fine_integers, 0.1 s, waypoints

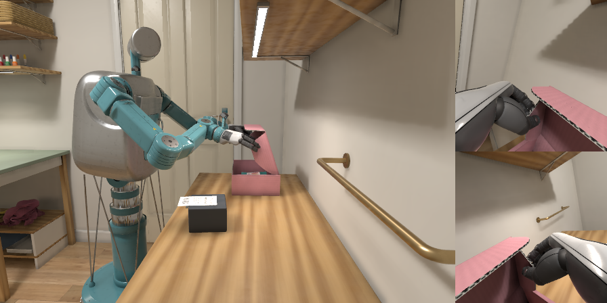R 595 -125 194, 84 25 -48, 34 -93 11, 1, tips 16 41 123, 21 59 125, 4 55 123. L 593 112 195, 85 -24 -48, -33 -94 -11, 1, tips 16 -41 122, 21 -60 125, 4 -55 124. Base. Camera 551 -1184 378, -6 98 -19, 100 6 0
59459,-12505,19366,-25768,-5488,-15532,69,1634,4147,12297,2122,5932,12531,429,5501,12349,59284,11250,19528,25862,-5263,15644,95,1626,-4129,12236,2075,-5970,12514,398,-5478,12376,0,0,0

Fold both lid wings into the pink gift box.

59573,-12413,19299,-25792,-5648,-15386,29,1604,4780,12078,2018,5019,12223,428,5437,12300,59299,11079,19393,25867,-5293,15528,0,1653,-4770,11983,2074,-5132,12236,399,-5508,12358,2,-1,-3
